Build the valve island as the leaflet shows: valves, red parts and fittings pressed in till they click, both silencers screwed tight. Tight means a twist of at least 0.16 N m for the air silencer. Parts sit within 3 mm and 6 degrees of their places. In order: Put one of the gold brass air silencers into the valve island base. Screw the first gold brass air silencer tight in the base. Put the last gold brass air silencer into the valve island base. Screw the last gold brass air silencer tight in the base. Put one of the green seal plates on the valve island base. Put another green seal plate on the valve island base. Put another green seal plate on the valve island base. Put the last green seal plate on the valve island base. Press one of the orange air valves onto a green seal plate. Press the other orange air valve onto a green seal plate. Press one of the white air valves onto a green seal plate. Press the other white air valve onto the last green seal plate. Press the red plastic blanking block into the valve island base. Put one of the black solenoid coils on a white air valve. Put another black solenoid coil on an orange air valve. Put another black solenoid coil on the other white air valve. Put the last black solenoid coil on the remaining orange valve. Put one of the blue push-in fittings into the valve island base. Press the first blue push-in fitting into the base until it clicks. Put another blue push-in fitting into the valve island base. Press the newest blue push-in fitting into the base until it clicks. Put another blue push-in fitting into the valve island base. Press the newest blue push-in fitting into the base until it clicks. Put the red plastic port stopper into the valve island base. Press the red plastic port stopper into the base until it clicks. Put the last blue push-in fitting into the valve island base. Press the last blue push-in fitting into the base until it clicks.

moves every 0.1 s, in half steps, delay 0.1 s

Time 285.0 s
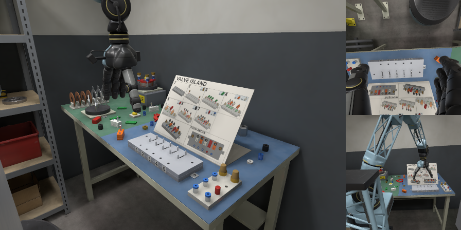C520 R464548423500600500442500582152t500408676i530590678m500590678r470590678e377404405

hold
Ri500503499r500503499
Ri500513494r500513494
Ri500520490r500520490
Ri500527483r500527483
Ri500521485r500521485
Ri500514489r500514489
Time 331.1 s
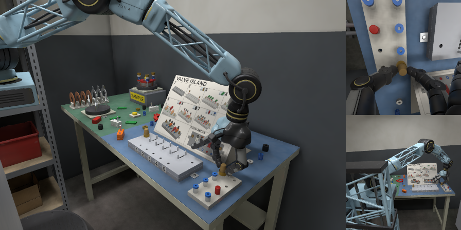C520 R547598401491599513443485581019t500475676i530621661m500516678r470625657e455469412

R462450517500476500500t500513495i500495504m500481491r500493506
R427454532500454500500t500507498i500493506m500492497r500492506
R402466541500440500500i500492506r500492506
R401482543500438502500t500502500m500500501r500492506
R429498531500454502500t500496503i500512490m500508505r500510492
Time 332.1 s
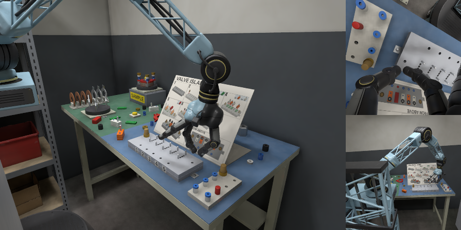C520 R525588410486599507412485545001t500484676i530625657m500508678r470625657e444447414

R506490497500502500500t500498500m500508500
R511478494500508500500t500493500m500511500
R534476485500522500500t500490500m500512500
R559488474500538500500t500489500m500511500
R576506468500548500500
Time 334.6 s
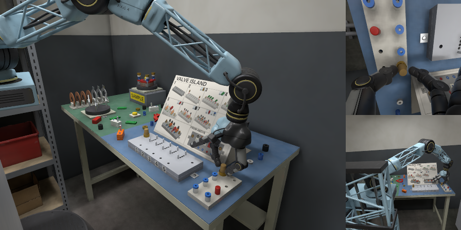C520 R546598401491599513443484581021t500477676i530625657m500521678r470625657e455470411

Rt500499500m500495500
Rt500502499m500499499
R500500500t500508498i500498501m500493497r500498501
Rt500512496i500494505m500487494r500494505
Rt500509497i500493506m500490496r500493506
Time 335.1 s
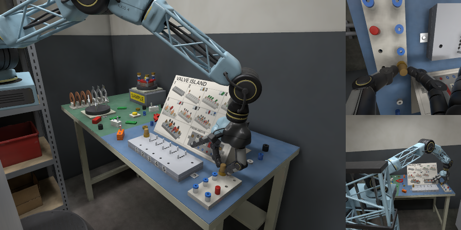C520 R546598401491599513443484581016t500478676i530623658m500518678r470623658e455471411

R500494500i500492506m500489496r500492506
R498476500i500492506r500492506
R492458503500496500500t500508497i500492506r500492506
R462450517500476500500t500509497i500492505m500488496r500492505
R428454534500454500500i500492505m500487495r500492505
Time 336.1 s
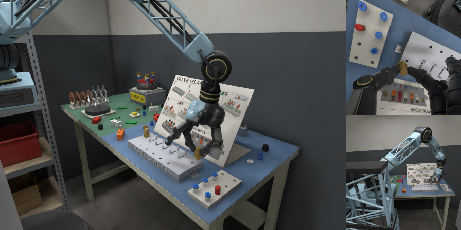C520 R525588410488599507412486546014t500479675i530601674m500517677r470600674e444446414

R492506501500496502500i500498501r500497501
hold
hold
hold
hold
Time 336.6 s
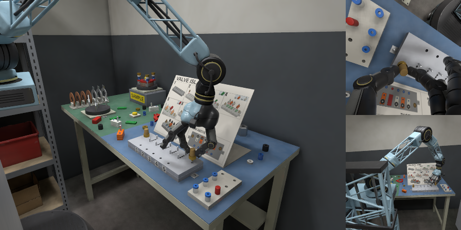C520 R522590412486599506409485540014t500479675i530598676m500517677r470595676e443446413

R500500500
R500504502496500501500
R500508502494500501500
R499510504
R498510500
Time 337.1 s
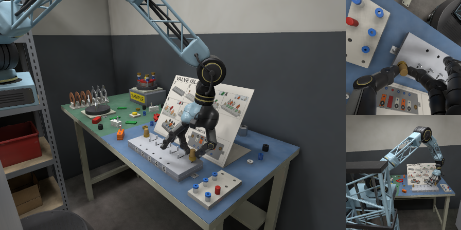C520 R522591412486599504410485540014t500479675i530598676m500517677r470595676e444447414

R500510498
R500512500
R500510500
hold
hold
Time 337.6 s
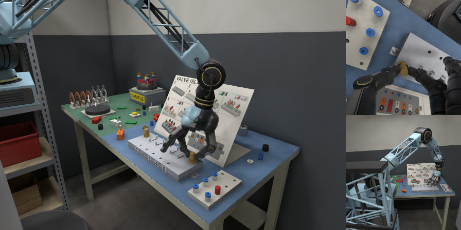C520 R522593412486599504410485540014t500480675i530598676m500517677r470595676e445448414

R498502500500518500500
R498502500500538500500t500520491i500501499m500470485r500502499
R498502500500562500500t500529486m500458475
R498502500500582500500t500530485i500499500m500457474r500501500
R498502500500600500500i500498501r500499501
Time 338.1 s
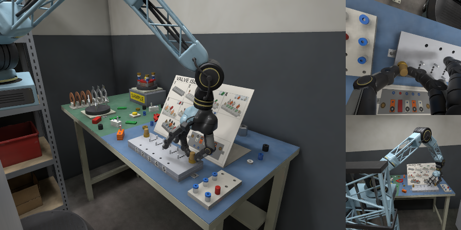C520 R522594412489599509433486573013t500480675i530598675m500516677r470597675e445447415

R496502501500612500500i500497501
R496502502500616500500r500498501e494480531
R496502502500616502500
R497502504500616502500
R497502504500616500500
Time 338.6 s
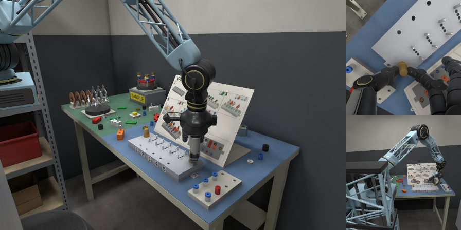C520 R522594411502599514527486595013t500480675i530595676m500516677r470595676e443442423

R497502504500614500500e499482557
R497502506502608500500
R497502506502604500500
R499502508500602500500e504498580
R499502508500600502500e508506590
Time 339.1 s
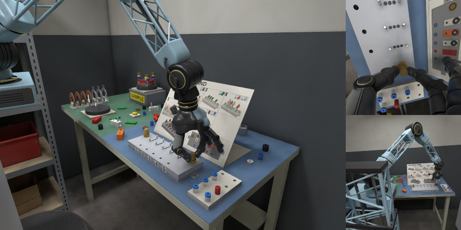C520 R521594411513599507594486532013t500480675i530595676m500516677r470595676e443438438

R499502510500598500500
R501502508500594500500
R501502510500590500500
R503502510498588500500
R503502508498586500500
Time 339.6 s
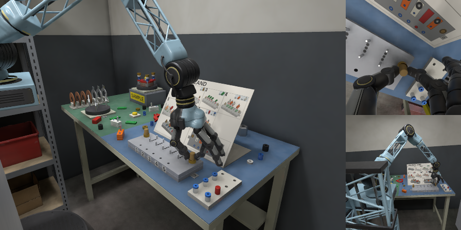C520 R521594411513599495586486451013t500480675i530595676m500516677r470595676e445443460

R505502507500584500500
R505502507500584500500e511550583
R505502507500582500500e511554581
R505502507498582500500
R505502507498584500500
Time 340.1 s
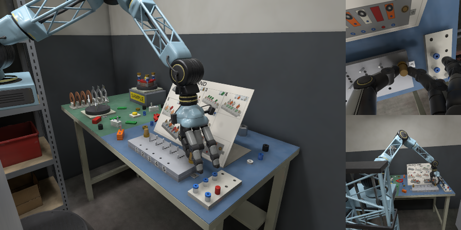C520 R521594411506599487530486406013t500480675i530595676m500516677r470595676e447455480

R507502505500584500500
R507502505500582500500
R506502503500582500500e511558535
R506502503498584500500
R506502503498586500500
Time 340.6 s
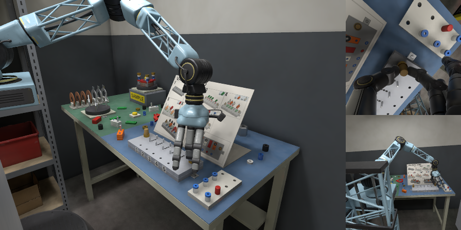C520 R521594412496599486457486411013t500481675i530595676m500516677r470595676e450469489

R506502501500586500500
R504502501500588500500
R504502501500590500500e516544498
R504502501500584500500
R504502501500574500500
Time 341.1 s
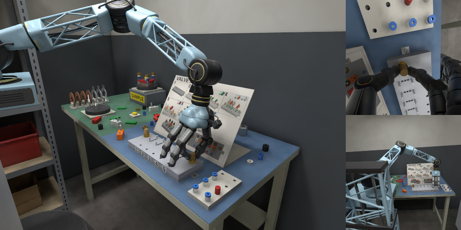C520 R521594412487599493407485467013t500481675i530595676m500517677r470595676e454479490

R502502500500552500500
R502502502500526500500
hold
R500502502
Rt500528486m500459476
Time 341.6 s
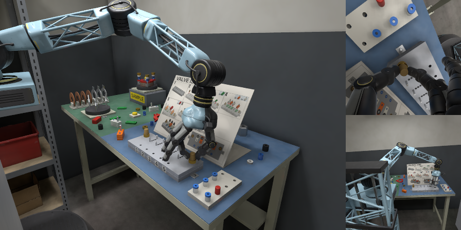C520 R521594412486599496402486490013t500481675i530595676m500516677r470595676e454481488

R500500502t500514495m500479491
R500498500t500499500m500499500
R500496500500496500500m500500501
R500492500500490500500m500500499
R498488500500474500500t500500499m500500499
R498484500500452500500t500499500m500500499e489478509
R498480502500432500500t500497500m500503500e486472514
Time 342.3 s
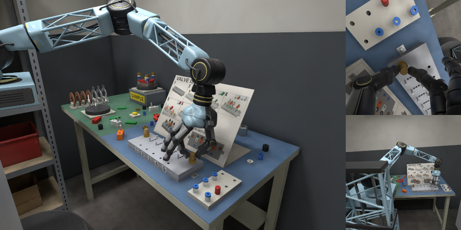C520 R521592412487599494404486477018t500478675i530595676m500519677r470595676e453477489

R498480502500418500500t500496500e483464512
R498482500500412500500t500498500i500507497m500503500r500507497e481454507
R498486500500412500500t500498500i500518490m500502500r500517491e482452500
R500488500500414500500i500520488m500502500r500520488e481448494
R498492500500414500500i500518488r500519487e482448488
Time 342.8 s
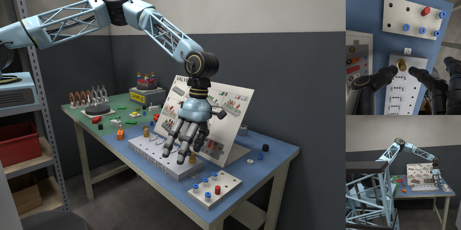C520 R521588412494599487445486417024t500475675i530606670m500522677r470607671e449466490

R498494500500416498500i500513491e484446482
R498496500500418498500i500509493r500508493
R498498500500418500500t500499501r500504496
R498500498500418500500r500504497
R498500498500418500500i500502499r500503497
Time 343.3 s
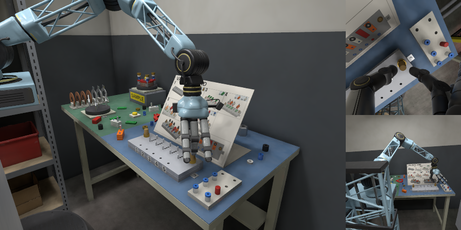C520 R521587412505599486518486403026t500474676i530623658m500524678r470620661e445452482

R498498498500418500500r500504496
R500498498500418500500e489454435
R500498498502418498500
R500500498502416500500
R500498498502416500500i500501499e492468422
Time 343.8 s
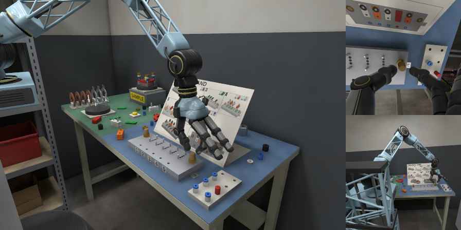C520 R521587412513599493579486441027t500473676i530624658m500524678r470625657e442440464

R500498498502416500500
R500498498502414500500
R499498496502410500500
R502500498502408500500i500502498
R502500500502404500500
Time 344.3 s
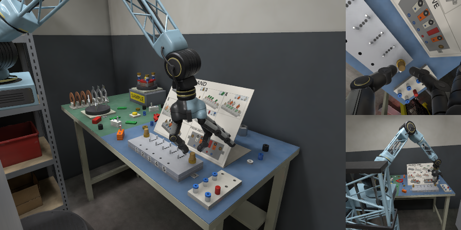C520 R522587412513599504598486515027t500473676i530623658m500524678r470625657e440435443

R500500500502402500500e499504432
R502500498502398500500
R500500500502396500500
R502500500502392500500
R502500500502388500500
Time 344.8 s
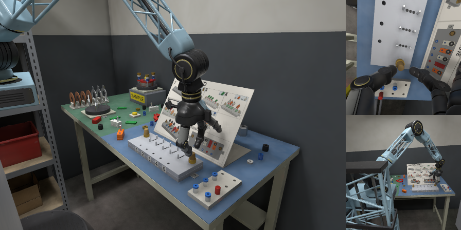C520 R522587412504599514547486587027t500473676i530623659m500524678r470625657e441437427

R502504500500386500500e509524461
R502508500500386500500
R500514502502388500500
R502518502502388500500
R500522502500392500500e514528486
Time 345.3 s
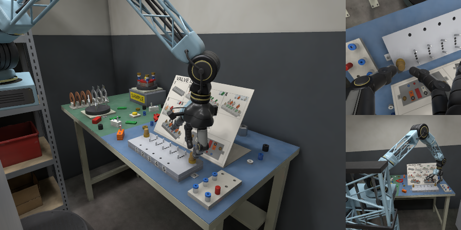C520 R522589412491599511449485585027t500473676i530623659m500524678r470625657e443444417

R501522504500408500500e514522496
R501518504500434500500
R500510500500466500500
hold
R498500500
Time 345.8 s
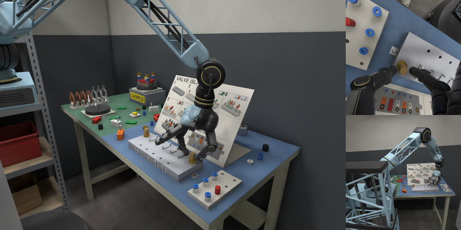C520 R522593412486599504410485540027t500473676i530623659m500524678r470625657e445448416

R498500500500500500500
hold
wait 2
Rt500501500i500502498m500501501
R500500498502502500500t500505500m500497501
R498502498504502499500t500506500m500496501e495504474
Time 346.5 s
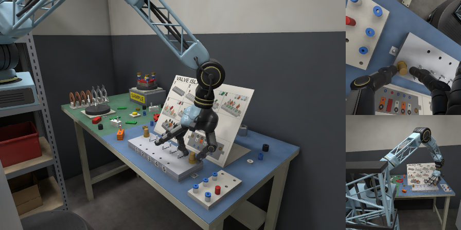C520 R522593412486599504410485540026t500475676i530622659m500524678r470625657e445448416

R498502498504500499500t500506500m500494500e494506469
R498502500t500501500m500494500e495504476
R498502502m500494499
R498504502m500498499
R498504500500506500500t500514495i500501499m500483493r500497503
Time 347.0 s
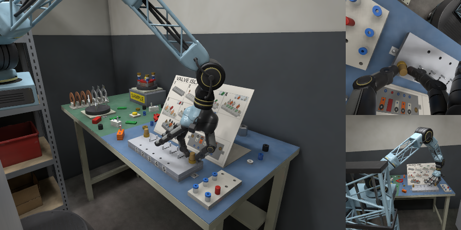C520 R522593412486599506410485540017t500477677i530622660m500517678r470625657e444449411

R500502500500512500500t500526489i500498502m500467483r500493506
R498500500500522500500t500534483i500494505m500456473r500493506
R498500500500536500500i500492506r500492506
R498500500500558500500i500491506r500492506
R498500500500578500500t500532484i500493505r500492506
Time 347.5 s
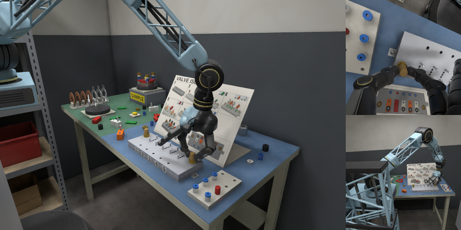C520 R522594412489599509424485563013t500479676i530613667m500516677r470615665e444447412

R496500501500596502500i500492505r500492505
R496500501502610502500i500492505r500492505
R496500502502616500500r500492505
R494500503500616500500i500495503r500492505e494472543
R495500505500614502500i500496502r500492504
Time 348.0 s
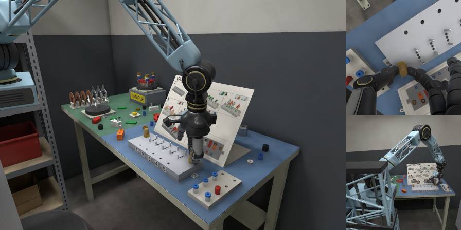C520 R522594411502599515507485599013t500479676i530603673m500516677r470603673e442442418

R495500507500612502500
R495500507500610500500
R497500506500608500500i500497501r500497501
R497500508500604500500e504492580
R497500508500600500500i500497501e506498590
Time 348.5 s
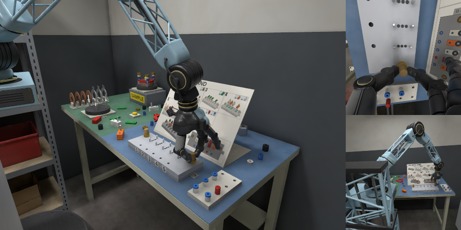C520 R521594411513599508586485549013t500480676i530598675m500516677r470595676e442438434

R499500508500596500500i500497501e508506592
R499500508500592500500
R499500508500590500500
R501500508500588500500
R501500508500588500500
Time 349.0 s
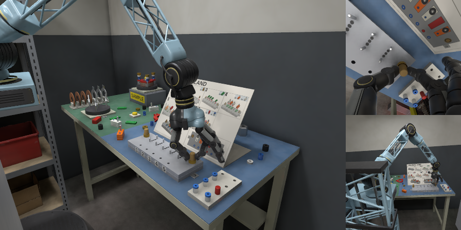C520 R521594411515599496594485470013t500480676i530595676m500516678r470595676e444441456

R503500508498586500500
R503500508498584500500
R503500508500584500500e512554589
R503500508500584500500e510556579
R505500505498582500500e511560569
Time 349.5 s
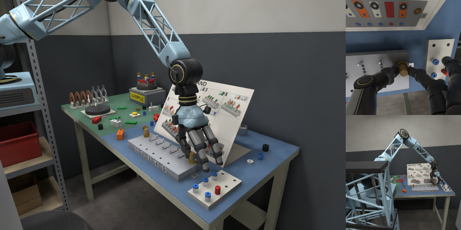C520 R521594411507599487547485413013t500480676i530595676m500516678r470595676e447452477

R505500505498582500500
R505500505500584500500
R504500503500586500500
R504500503500586500500e514558528
R504500503500586500500
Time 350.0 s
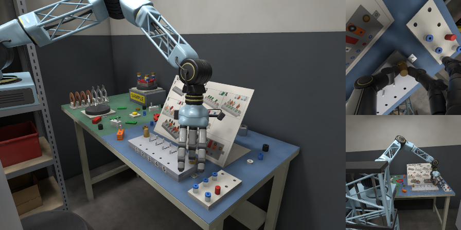C520 R521594412496599485474485405013t500480675i530595676m500516678r470595676e450467488

R504500501500588500500
R504500501500590500500
R502500502500590500500e516544500
R502500500500592500500
R502500500500586500500
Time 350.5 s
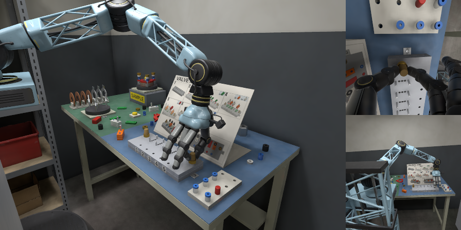C520 R521594412487599492417485446013t500480675i530595676m500516678r470595676e453476489

R500500500500576500500
R500500500500552500500
R500500500500524500500
hold
hold
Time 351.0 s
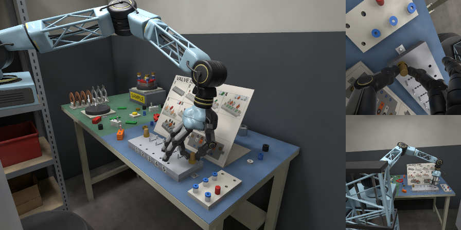C520 R521594412485599498402485490013t500480675i530595676m500516678r470595676e455480487

R500498500t500522490m500467483
R500496500t500507498m500489497e501508504
R500494500500494500500t500499500m500500501e499502504
R500490500500484500500m500501500e498494502
R500486500500464500500t500500499e494482503
R498482500500444500500t500500499m500500499e489476509
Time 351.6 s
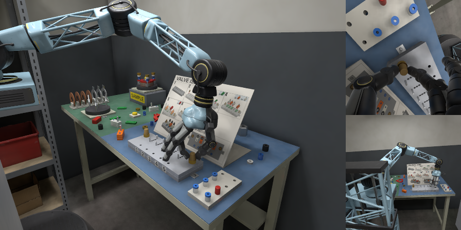C520 R521593412485599498402485485017t500478676i530595676m500519679r470595676e455480487

R498480502500424500500t500497500m500502499e485468512
R498478502500412500500t500494500i500511494m500506499r500511494e481458512
R498482502500410500500t500495500i500517491m500505500r500517491e481454509
R500488502500410500500t500498500i500517490r500517490e480452505
R498492500500410500500i500515490r500515490e480452501
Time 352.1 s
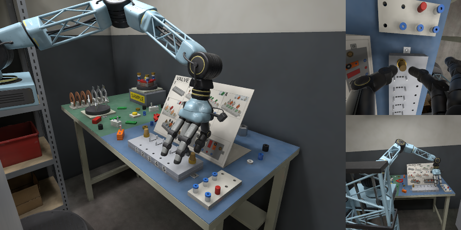C520 R521588412490599488439485422027t500473676i530607670m500523678r470607670e450469489

R498494500500412498500i500513490r500513490
R498496500500414498500i500510492r500510492
R498496500498414500500i500507495r500506495
R498498500500416500500r500503497
R498500500500418500500
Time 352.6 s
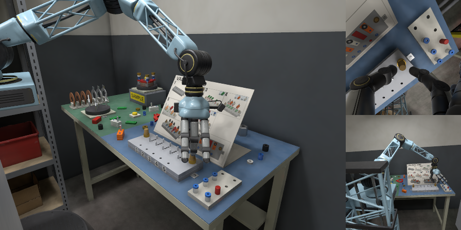C520 R521587412502599485513484402027t500474676i530624657m500524678r470623658e446455484

R498498498500418498500r500501499e488448451
R500498500500418498500
R498498500500418500500r500501500
R498498498502418500500
R498500498502416500500
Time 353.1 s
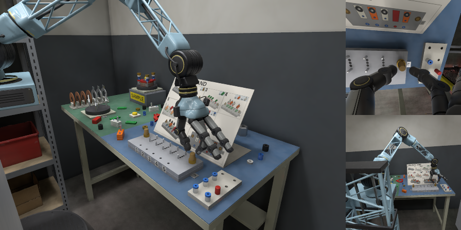C520 R521587412512599490576484437027t500474676i530625657m500524678r470626656e443441468

R500498498502416500500
R500498498500414500500
R500498498502412500500
R498500498502408500500e493486414
R500500498502406500500
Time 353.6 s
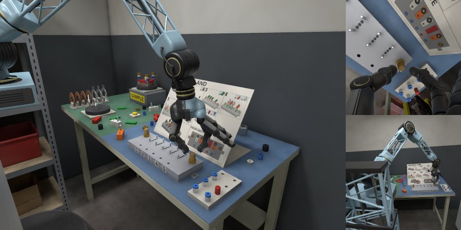C520 R521587412515599501598485510027t500474676i530625657m500524678r470625657e440434446

R500500500502402500500
R502498498502400500500
R499500496502398500500
R502500498502398500500
R502502500502394500500e505520445
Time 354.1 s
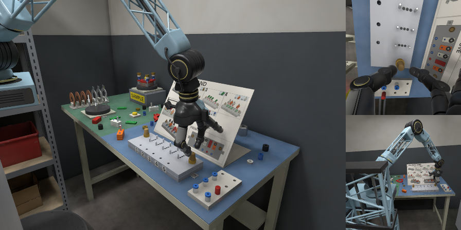C520 R521587412510599512560485578027t500474676i530625657m500524678r470625657e439435430

R502502500502392500500
R502506500500390500500
R502508498500388500500
R500516500500388502500
R500522502500388500500
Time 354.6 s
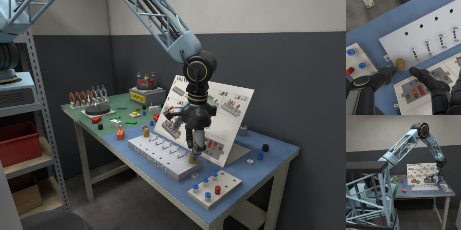C520 R521588412494599514458485589027t500474676i530625657m500524678r470625657e442443415

R500524502500400500500e516532486
R500520502500420500500e513524494
R500514502500450500500e510516499
R500506502500478500500
hold
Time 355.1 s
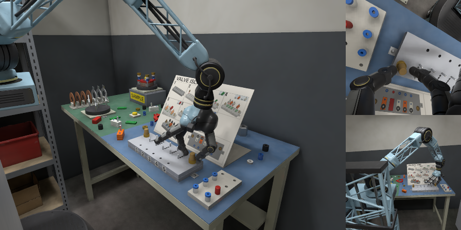C520 R522593412486599506410485540027t500474676i530625657m500524678r470625657e445448413

R500500500
hold
Rt500503500m500496500
R498502500t500505500m500495500
Rm500495500
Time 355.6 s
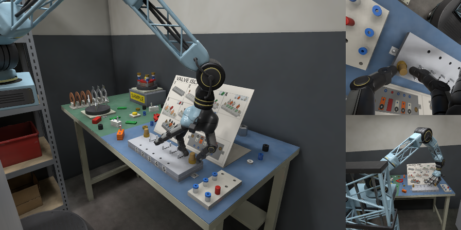C520 R522593412486599506410485540024t500475676i530625657m500522678r470625657e445448413

R500504500t500505500m500495500
Rt500499500m500495500
Rm500499500
R498502500500504500500t500512495i500498502m500482492r500498502
R498502500500508500500t500525490i500494505m500466482r500494505
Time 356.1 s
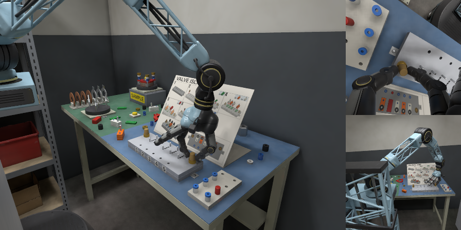C520 R522594412486599506410485540018t500476676i530625657m500517678r470625657e445449413

R500500500500518500500t500532484i500492506m500457473r500491508
R500500500500528500500t500531485i500492506r500492507
R498500500500548500500i500492506r500492506
R498500500500570500500i500492505r500492506
R498500500500590502500i500492505
